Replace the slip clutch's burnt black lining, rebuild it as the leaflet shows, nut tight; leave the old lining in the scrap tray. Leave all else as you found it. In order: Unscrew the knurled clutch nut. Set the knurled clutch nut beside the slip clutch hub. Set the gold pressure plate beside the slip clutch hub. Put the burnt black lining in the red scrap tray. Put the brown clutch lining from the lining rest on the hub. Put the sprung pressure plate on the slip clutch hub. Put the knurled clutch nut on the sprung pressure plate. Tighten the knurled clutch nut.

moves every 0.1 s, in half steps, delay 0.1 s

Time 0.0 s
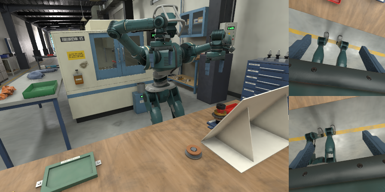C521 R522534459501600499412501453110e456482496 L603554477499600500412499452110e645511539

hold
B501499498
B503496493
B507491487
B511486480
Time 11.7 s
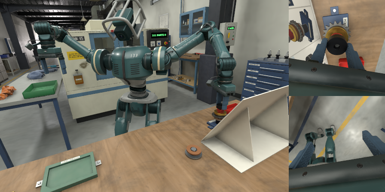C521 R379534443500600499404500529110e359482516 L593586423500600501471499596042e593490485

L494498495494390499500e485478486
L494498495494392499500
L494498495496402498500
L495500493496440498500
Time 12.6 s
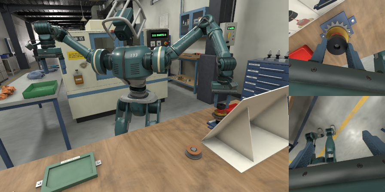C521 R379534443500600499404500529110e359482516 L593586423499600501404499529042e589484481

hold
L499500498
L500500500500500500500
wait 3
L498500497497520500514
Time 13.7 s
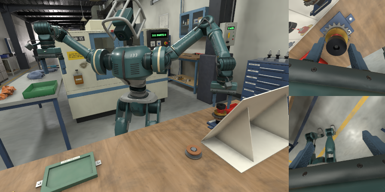C521 R379534443500600499404501529110e359482516 L592586423500600500416500554054e590486483

L503500500501612502500
L503500500501612502500
L500500500500610500500
L500502500502608499500
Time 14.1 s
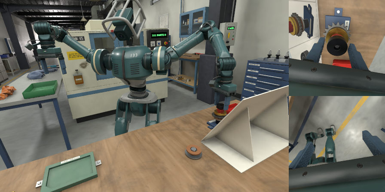C521 R379534443500600499404501529110e359482516 L592585423500600500492500600054e595493488

L500502500503610500500e514526512
L500500500503610500500
L500500500503612500500
L500500500503612500500
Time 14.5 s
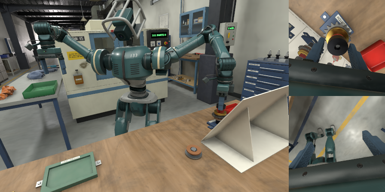C521 R379534443500600499404501529110e359482516 L592586422500600500558500581054e597497489

L503500500501612502500
L500500500501610502500e510520510
L500500500503610500500
L500502500503610500500
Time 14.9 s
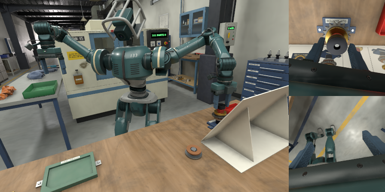C521 R379534443500600499404501529110e359482516 L592586423500600500600500503054e599501491

L500502500501610502500
L500500500501612502500e506518508
L500500500501610502500
L500500500503610500500
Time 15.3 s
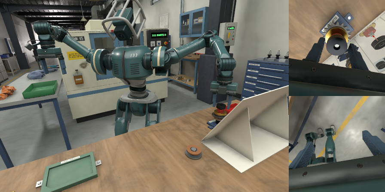C521 R379534443500600499404501529110e359482516 L592586423500600500571500429054e600505493

L500500500502610499500
L500500500503612500500
L501500502501612502500e505518504
L500502500501610502500
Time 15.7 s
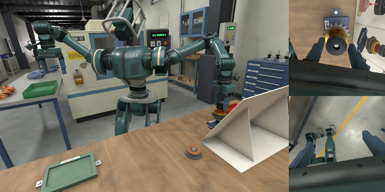C521 R379534443500600499404501529110e359482516 L592586422500600500508500400054e601506493

L500500500501602502500
L500500500502566499500
hold
L500500500500504500500
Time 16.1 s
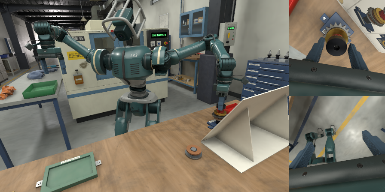C521 R379534443500600499404500529110e359482516 L592586423500600500443500418054e601508494

hold
hold
L500500500500500500476
hold
